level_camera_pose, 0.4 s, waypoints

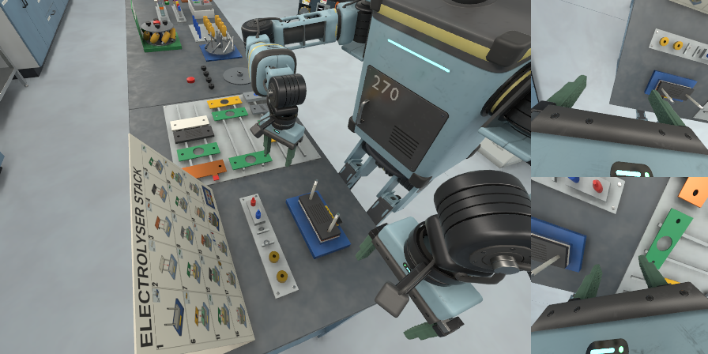R 65 508 511, 0 100 -1, -80 0 60, 65. L 211 393 112, 0 100 0, -36 0 93, 110. Base. Camera 619, 4 76 64, 100 -6 0
R516627378500600499420500560065 L553598278500600500464500593110 B500500500

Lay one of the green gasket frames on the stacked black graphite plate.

R506637391499600499455500589065
